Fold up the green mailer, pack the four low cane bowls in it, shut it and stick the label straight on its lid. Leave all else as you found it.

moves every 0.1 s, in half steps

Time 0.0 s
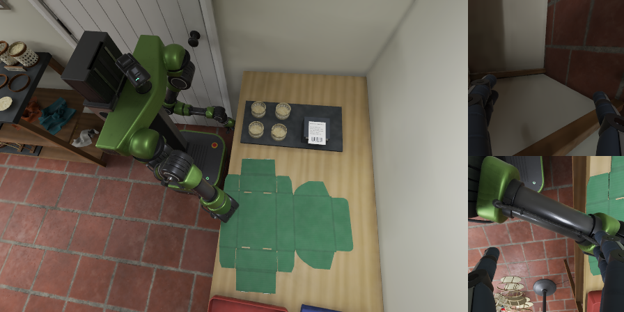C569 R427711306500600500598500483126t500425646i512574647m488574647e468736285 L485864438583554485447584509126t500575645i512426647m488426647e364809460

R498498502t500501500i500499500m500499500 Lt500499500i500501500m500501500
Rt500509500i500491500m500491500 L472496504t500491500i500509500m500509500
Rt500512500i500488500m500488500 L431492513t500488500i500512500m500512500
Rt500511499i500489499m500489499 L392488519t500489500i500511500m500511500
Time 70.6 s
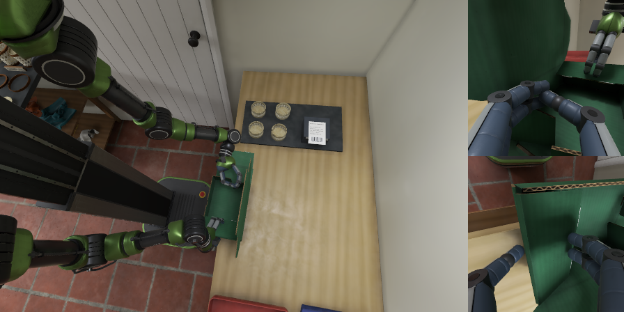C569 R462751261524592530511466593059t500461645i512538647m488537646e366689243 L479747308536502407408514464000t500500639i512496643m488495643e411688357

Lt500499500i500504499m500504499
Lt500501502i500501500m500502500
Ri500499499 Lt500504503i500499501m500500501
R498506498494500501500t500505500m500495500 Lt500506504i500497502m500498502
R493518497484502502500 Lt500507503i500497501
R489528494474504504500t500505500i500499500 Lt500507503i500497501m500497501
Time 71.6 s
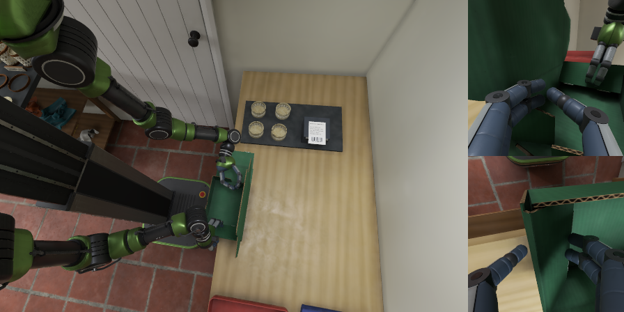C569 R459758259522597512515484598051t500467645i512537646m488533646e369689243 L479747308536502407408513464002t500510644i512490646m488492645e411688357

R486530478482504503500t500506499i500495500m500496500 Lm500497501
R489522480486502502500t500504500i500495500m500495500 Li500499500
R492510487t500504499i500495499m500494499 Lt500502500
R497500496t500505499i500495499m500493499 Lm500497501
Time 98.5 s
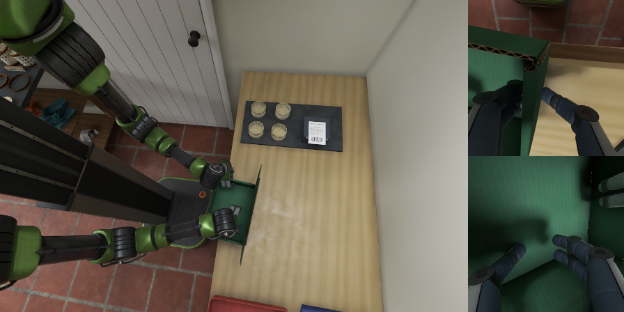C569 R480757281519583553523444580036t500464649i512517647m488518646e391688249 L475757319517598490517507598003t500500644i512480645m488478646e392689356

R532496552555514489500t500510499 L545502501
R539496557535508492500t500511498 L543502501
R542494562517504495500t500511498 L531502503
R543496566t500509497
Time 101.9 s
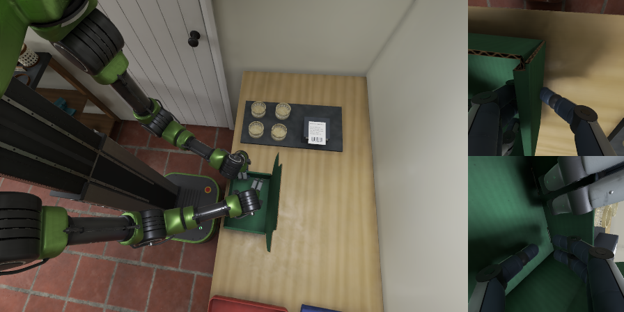C569 R505757310525570567525428565019t500481646i512517647m488518646e414685262 L492758328517598489517508598003t500498644i512478645m488478646e406689361

Lt500479486m500521491
hold
hold
L500500500
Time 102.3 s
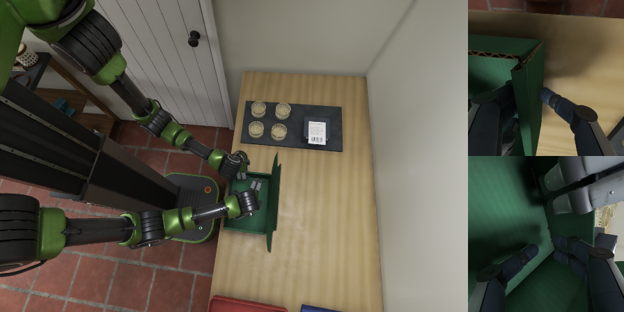C569 R504757310525569567524428565019t500481646i512517647m488518646e413685261 L491758328517598490517507598003t500498644i512478645m488478645e406689361

R501504506
R504516515 L498504500
R508522523500498500500 L496506501
R506520525 L496508501
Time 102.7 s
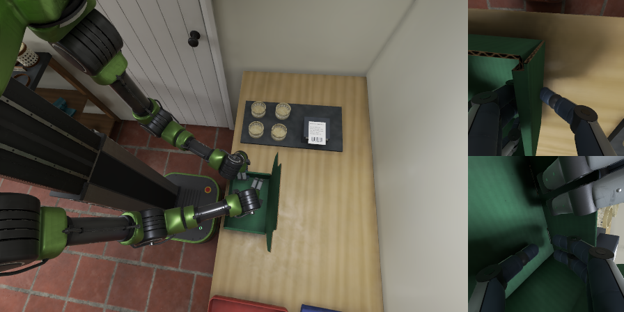C569 R505759312525570567524428565019t500481646i512517647m488518646e415684262 L491758328517598490517507598003t500498644i512478645m488478645e406689361

R503520522 L498508500
R501524516
R499526508
hold
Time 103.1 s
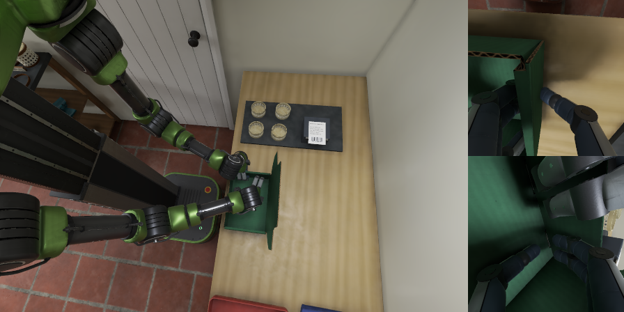C569 R506762315525570568524428565015t500485644i512517646m488518646e418683264 L491760328517598490517507598003t500499644i512478645m488479645e406689361

R496512503
Rt500493502
Rt500492503
Rt500490504
Rt500485504i500504500m500503500 Lt500483489i500514495m500516494
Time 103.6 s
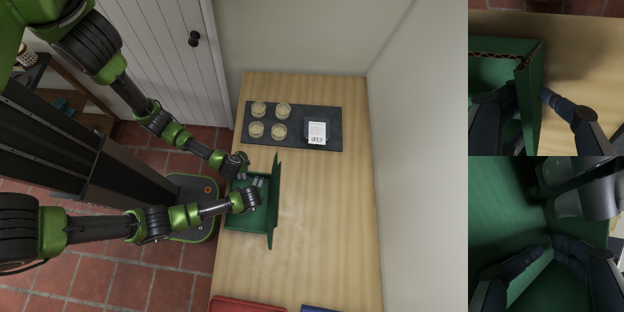C569 R506763315525570567524428565012t500488643i512517646m488518646e419683264 L491760328517598490517507598003t500499644i512478645m488479645e406689361

Rt500482504i500505500m500504500 L499494496t500493496i500505498m500506498
Rt500481504i500506500 L499492492t500501500i500499500m500499500
Rt500479505i500507501 L498488490t500501500i500498500m500498500
Rt500478505i500509502 L498488488t500502499i500496500m500496500
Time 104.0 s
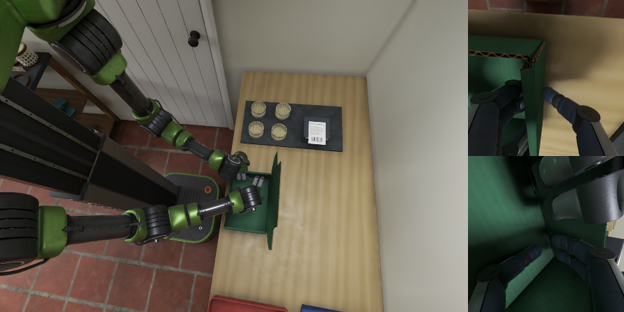C569 R506763315525569568524428565016t500486643i512516645m488521646e419683264 L491759327517598490517507598009t500504646i512477645m488478645e406689361

Rt500477505i500510502 L498488486t500501498i500495500m500495500
Rt500475505i500511502 L500486488498500500500t500514499i500492501m500492501
Rt500473505i500512502 L503468493481500505500t500521499i500495501m500495501
Rt500472505i500513502 L504446501461502512500t500521499i500499501m500498501
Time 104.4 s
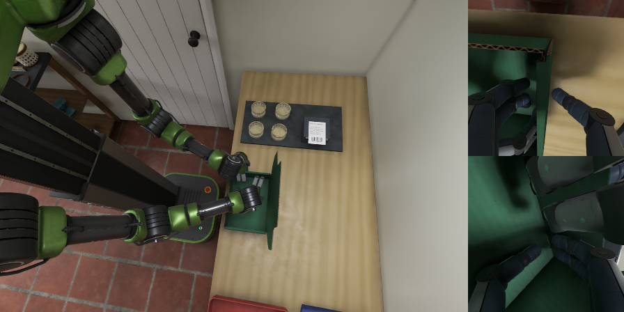C569 R506763315525569568524428565017t500485643i512516645m488521646e419683264 L491756325516598485517512598033t500521645i512470646m488471646e407689361

Rt500471505i500514503 L505430503446504517500t500509500i500503500m500502500
Rt500469505i500515503 L504424497440506516500t500500501i500505500m500505500
Rt500468504i500516503 L502430488437508514500i500506500m500506500
Rt500467504 L501442480437508512500
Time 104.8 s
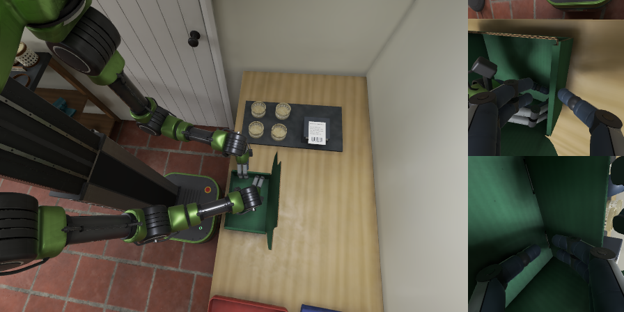C569 R506762315525569568523427565018t500484644i512517646m488521646e419683264 L491744324506588453517546587032t500525646i512475646m488476646e404689363

Rt500465504i500517503 L498464474441508511500
Rt500464504i500518503 L498486474449508508500t500499500
Rt500463503i500520503 L496506476464506504500
Rt500463503i500522503 L499524480t500490498
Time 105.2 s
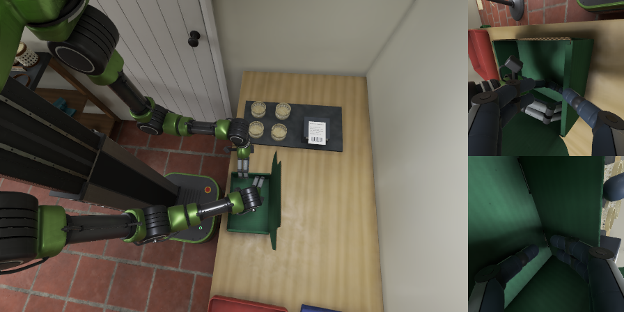C569 R506762315525569568523427565019t500481644i512514645m488521646e418683264 L491740321501573432518567572037t500531646i512477646m488477646e404689363

Ri500524504 L498538484t500489498
Rt500464503i500526504 L497552482t500488498
Ri500527504 L497548480t500489499
Ri500529504
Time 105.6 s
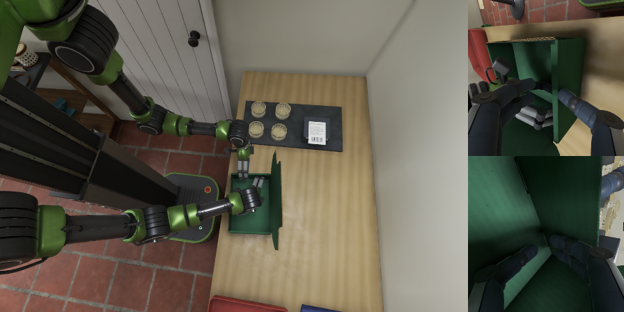C569 R506761314525568568522427565020t500480645i512513645m488521646e418683264 L491746321501573431518567572031t500525644i512477646m488477646e403689363

Ri500531504 Lt500492501
Ri500532504
Ri500534503 Lt500493501
Ri500535503 Lt500493501
Ri500537503
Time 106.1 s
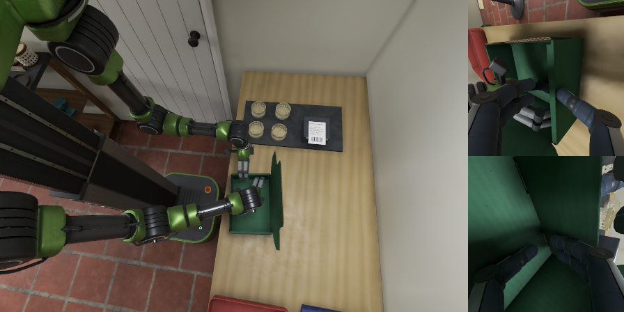C569 R506761314525568569522427565020t500480645i512514645m488521646e418683263 L491746322501573431518567572029t500523645i512477646m488477646e403689363

Ri500538503
Ri500539503
Ri500540503 Lt500494500
Ri500542502
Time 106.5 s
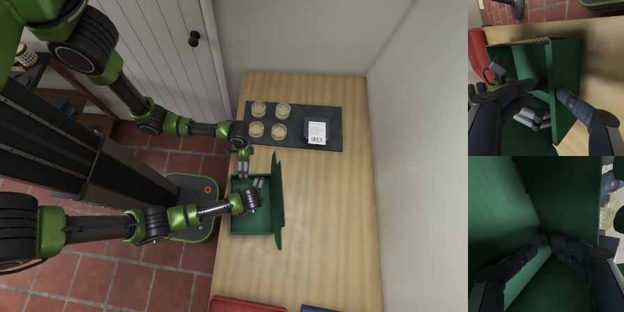C569 R506761314525568568522427565020t500480645i512514645m488521646e418683263 L491746321501573431518568572029t500523646i512477646m488477646e403689363

Ri500543502
Ri500544502 L498510484
Ri500545502 L497508492
Ri500547501 L498504500t500495500
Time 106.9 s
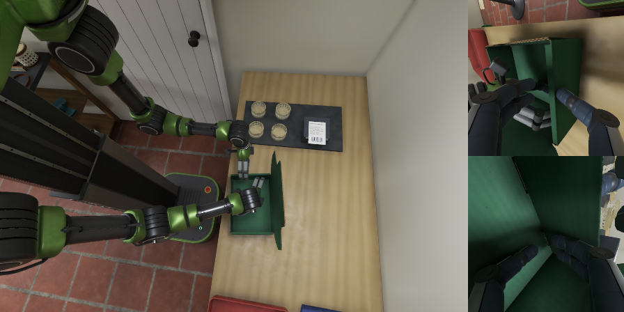C569 R506762314525568568522427565020t500481645i512515645m488521646e418683263 L491746321501572431518568571029t500523646i512477646m488477646e403689363

Ri500548501 L497500509
Ri500548501 L497488507498496502500
Ri500545500 L497468496498486500500t500496499
Ri500539500 L501454482498480500500
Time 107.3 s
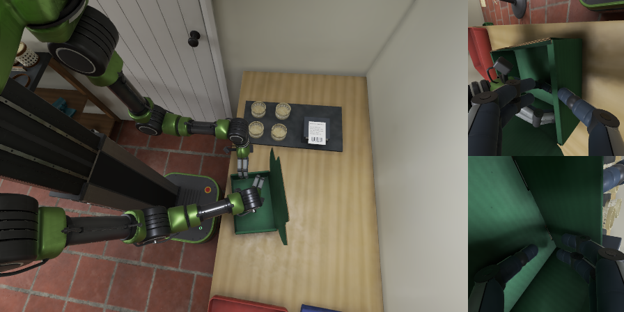C569 R506761314525569568523428565028t500480645i512530647m488521646e418683264 L491743322503572431514568571032t500526647i512477646m488477646e402689363

Rt500476503i500527500 L502452463498482500500
Rt500498501i500499500m500496499 L503466455498488500500t500491497
Rt500509497i500489498m500491497 L503490453t500486496
Rt500516493i500482496m500486495 L502502459t500478495
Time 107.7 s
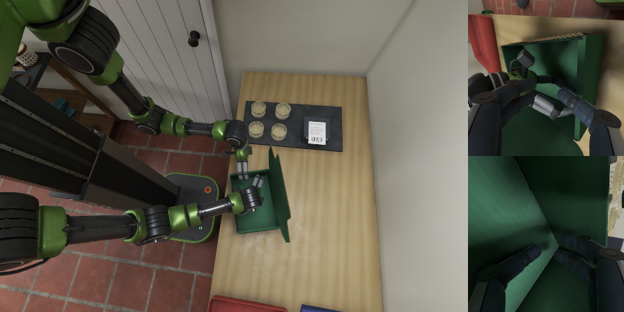C569 R506763315525569568524428565016t500488642i512526646m488516645e419683264 L491738316508572431509569572027t500521645i512477646m488477646e402689363

Rt500510496m500489497 L497512480t500495498
Rt500485505i500499501m500508503 Lt500504501
Rt500483506i500505503
Rt500485505 Lt500504501
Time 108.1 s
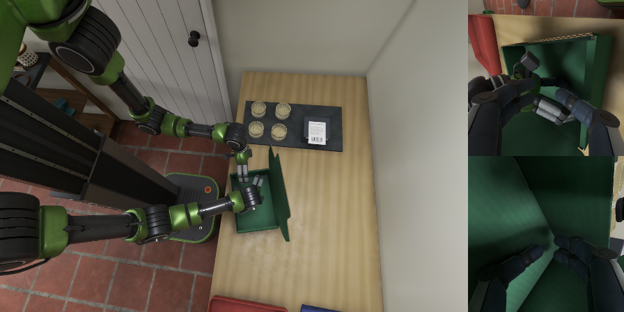C569 R506763316525569568524428565015t500487642i512520646m488519646e419683264 L491739315508571430509569572028t500522645i512477646m488477646e402689363

Rt500486504
Rt500485504
Rt500483505
Rt500482505 L502500498
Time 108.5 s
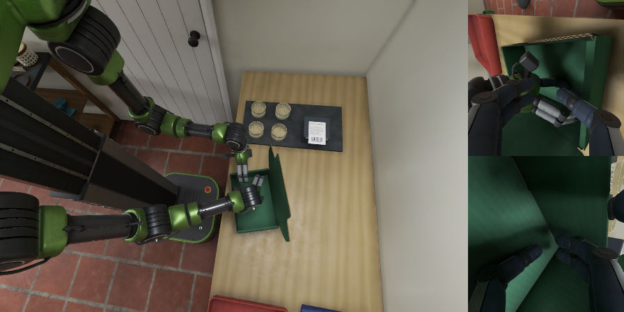C569 R506763316525569568524428565018t500486643i512521646m488521647e419683264 L491739315508571430509569572029t500523645i512477646m488477646e402689363

Rt500480505 Lt500501500
Rt500479505
R495510495t500478505
Rt500476505 L500500498
Rt500475505
Rt500474504
Rt500472504i500501500m500501500 L500500500500498500500
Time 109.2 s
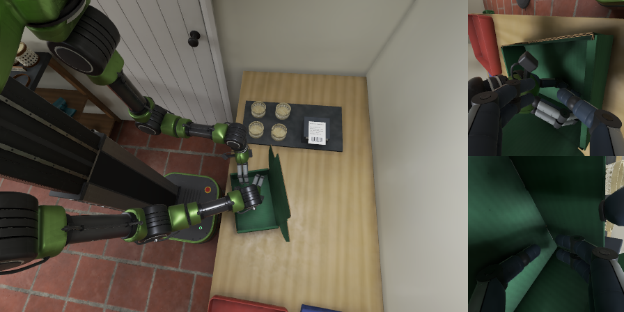C569 R506762316525569568524428565020t500484644i512521646m488521647e419683264 L491740315508571430509569572030t500524645i512477646m488477646e402689363

Rt500471504 L497500507500488500500
Rt500470503 L496502515500476500500
Rt500469503 L494510515500476500500
Rt500468503 L495516509
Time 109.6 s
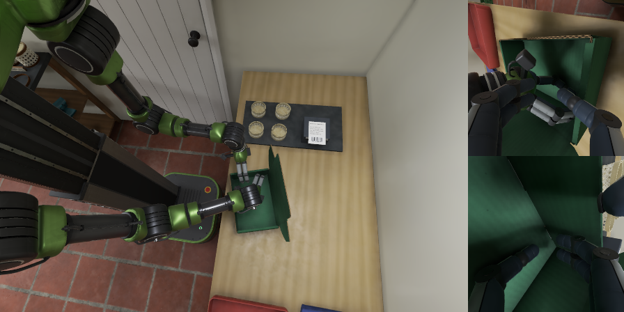C569 R506762316525569568523428565023t500482644i512522647m488522647e419683265 L491740317514571431502569572030t500524645i512477646m488477646e399689364

Rt500468503 L498524502
Rt500467503 L502528500
Rt500467503 L502532498
Rt500466503 L500538498
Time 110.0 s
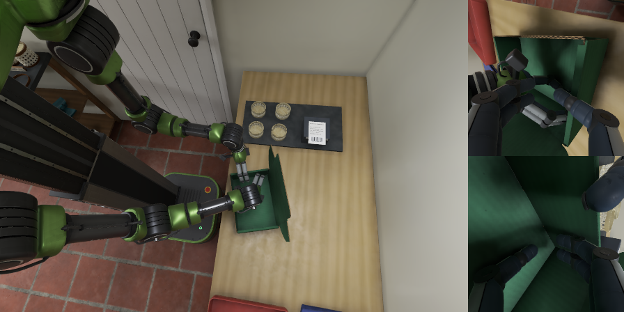C569 R506761316525569568523428565024t500480644i512522647m488522647e419683265 L491743318516571432501569572025t500519644i512477646m488477646e399689364

L499534496t500508503
Rt500466502 Lt500512504
Rt500466502 L499524492t500517506
Rt500466502 Lt500520507
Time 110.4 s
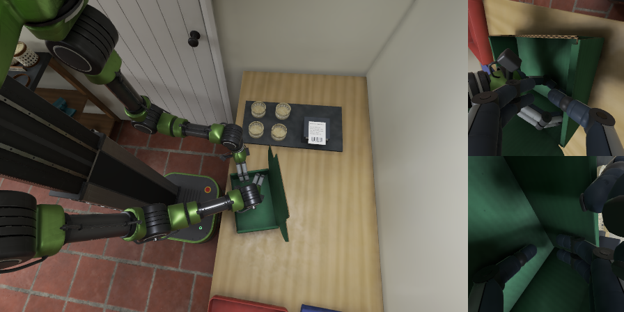C569 R506761317526569568523427565026t500479645i512522646m488522647e419682265 L491745318517572433501568573017t500511641i512477646m488477646e399689364

Lt500523507
Rt500466502i500501500 Lt500526507
Lt500528507
Lt500530507
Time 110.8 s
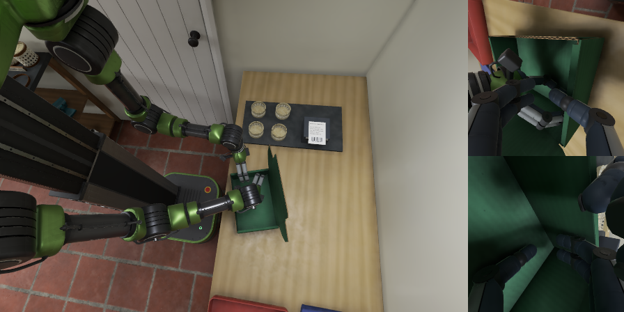C569 R506761317526569568523427565026t500479645i512522646m488522647e419683265 L491744318517572433501568573019t500513642i512477646m488477646e399689364

Rt500465502 Lt500532506
Lt500533506
Lt500535505
Lt500537505
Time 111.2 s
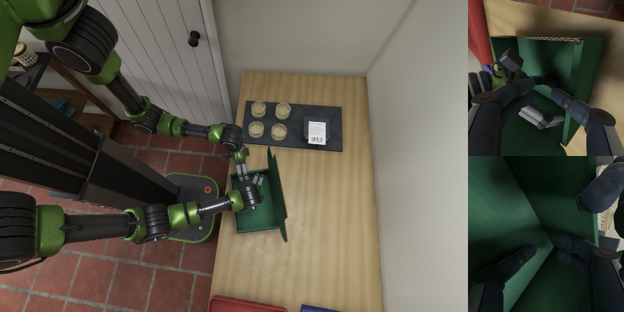C569 R506761316526569568523427565027t500478645i512522646m488522647e419683265 L491744318517572433501568573021t500515643i512477646m488477646e399689364

R494510487t500493503i500496500m500495500 Lt500537504
R495486481t500501501 Lt500538504
R490468465490494504500t500502500i500496500m500496500 Lt500539503
R485462442478484501500t500510496i500493498m500493497 Lt500539503
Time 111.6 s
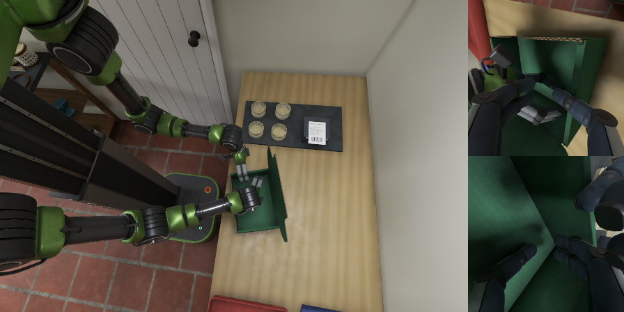C569 R505759314524570567523429566022t500479646i512519646m488518647e417684263 L491744318517572433501568574023t500517644i512477646m488477646e399689364

R475470419462472502500t500521491i500487495m500486494 L499530496t500539503
R467482404454466503500t500500501i500500501m500501501 L500528498
R462490401450462504500t500493503i500504502 L500524498
R454498400450462504500 L500520498
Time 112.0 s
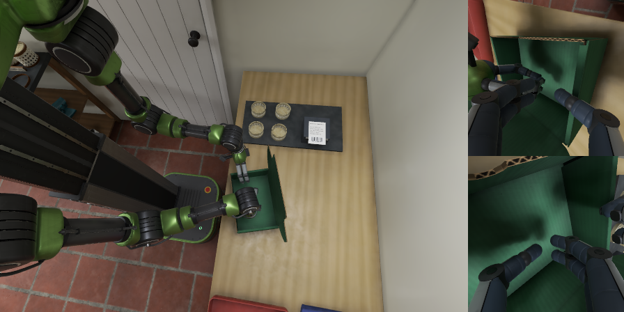C569 R498755297512586550509449586014t500484645i512515646m488515646e413685261 L491743317517573433501568574027t500521644i512477646m488477646e399689364

R448502403448462504500m500503501 L500520498
R443504406448462504500
R445504422456468503500
R448504450470480503500
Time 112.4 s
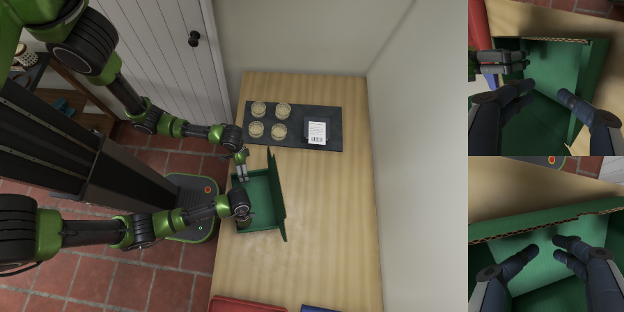C569 R488756281502596526491474596018t500482645i512517646m488517647e405687260 L491742317517572433500568574030t500524645i512477646m488477646e399689364

R454504477486496500500
R457502497494508501500
R460502504498518500500 Lt500531502
R457504509500524502500
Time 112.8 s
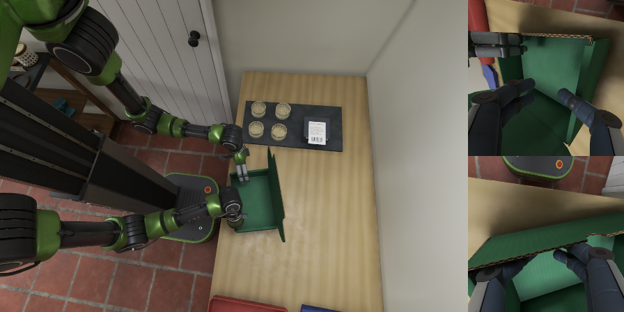C569 R481756280503597522495478597018t500482645i512518647m488517647e399688258 L491742317517572433500568574031t500525645i512477646m488477646e399689364

R455504511500526502500
R455502513500528502500 L498526500t500530502
R461502512500524502500
Lt500529501
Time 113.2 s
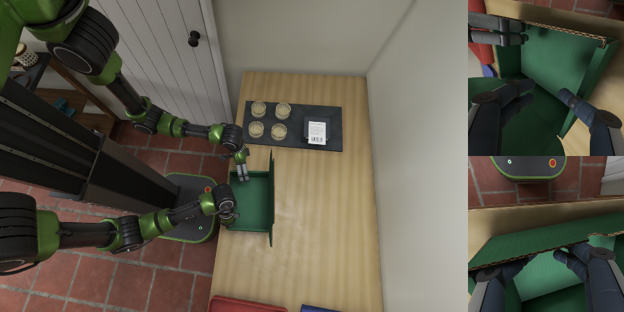C569 R475756282506597521510478597019t500482645i512519647m488517647e394689257 L491742317517573433501568574031t500526646i512477646m488477646e399689364

Ri500498500 Lt500528501
hold
Ri500497499 Lt500527502
Ri500497499
R498502502502500500500 Lt500532500i500496500m500496500
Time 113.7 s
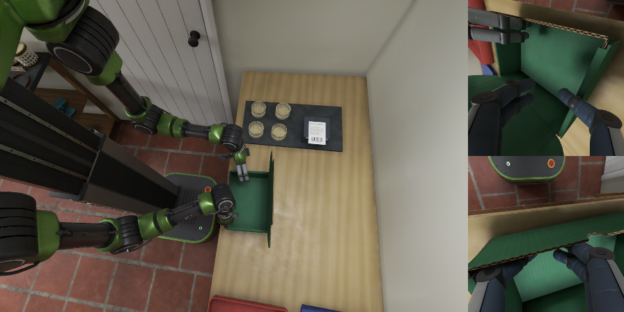C569 R474756282506597521512478597018t500482645i512518647m488517647e393689257 L491742317517573433501567574031t500525646i512477646m488477646e399689364

R517506507513496490500i500497499 Lt500542497i500488500m500487500
R543512514525492478500 Lt500545496i500486500m500486500
R564518518534488468500i500497499 Lt500544496
R574520521535488464500i500499500 L496530501t500540496
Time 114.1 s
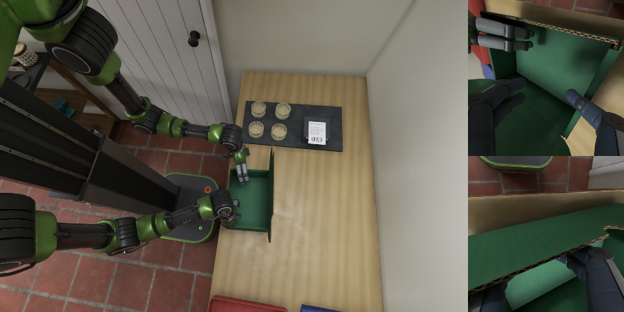C569 R481757284517592534504465593017t500482645i512515646m488517647e392689256 L491741317518573434501567574055t500536645i512464646m488464646e399689364

R557536515526490474500i500501500 L495518497
R536550509 L494500491
R515546504507498495500 L494480489
Rt500496502 L495466493496498501500
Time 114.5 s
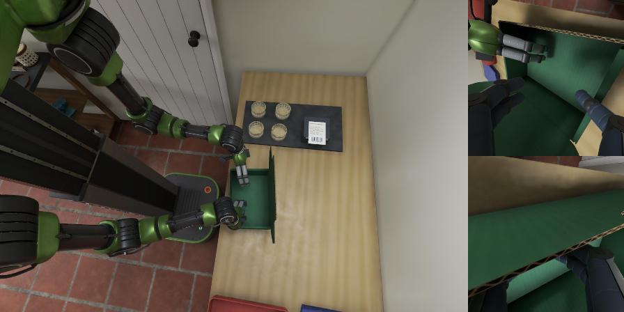C569 R487763286523587543498456590011t500488643i512517646m488517647e392689256 L491739315517573433501567574075t500554645i512463646m488463646e399689364

R498512502 L502464510507484491500t500520496
Rt500490504 L508468527521466478500t500509498
Rt500489504 L514476538534452468500t500500501
Rt500488505 L519482542539444464500t500494501
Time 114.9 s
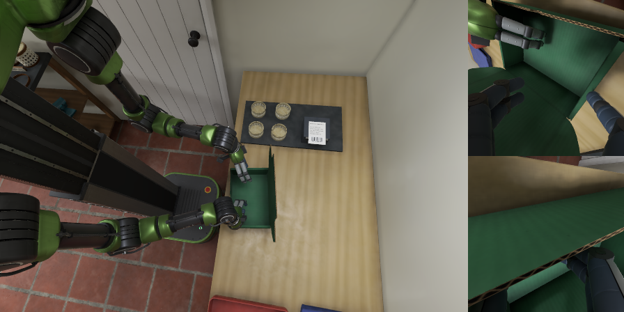C569 R487763286524587543497456590012t500488643i512517646m488517647e392689256 L493734319537577448493558581084t500564644i512463646m488463646e395689366

R496510501500500500500t500487505 L523482541541442463500t500480502
Rt500486505 L522480539537442464500t500478501
Rt500485505 L518464524515442467500t500483501
Rt500484505 L511444506487440472500t500491500
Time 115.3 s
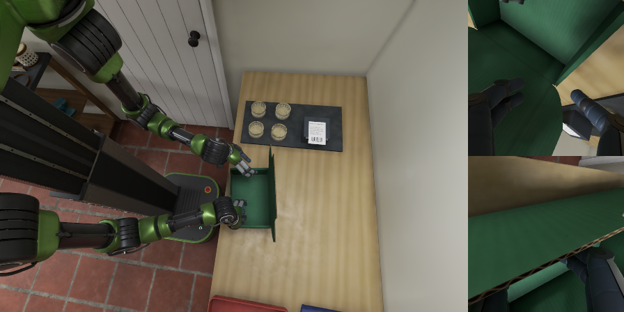C569 R487763286524587543497456590012t500487644i512517646m488517647e392689255 L497730325564573477476548584062t500542645i512463646m488463646e394689369

Rt500482505 L509428491465440473500t500496500
Rt500481505 L506422485456440475500
Rt500480505 L507420481452442475500
L513416478450444476500
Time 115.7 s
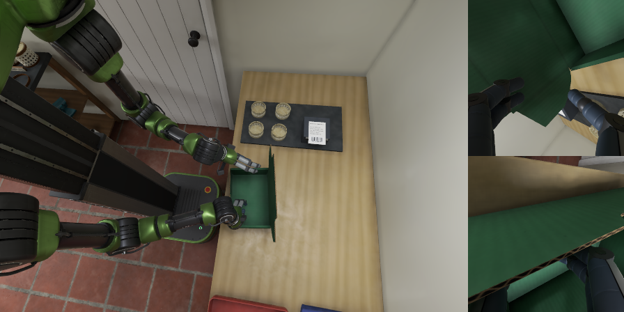C569 R487763286524587543497456590013t500486644i512517646m488517647e392689255 L499716323580558486459570558060t500539645i512463646m488463646e393689370

Rt500479505 L524406472449450482500
Rt500478505 L539396464448456488500
Rt500477505 L550394460446464492500
Rt500476505 L560404458450468494500
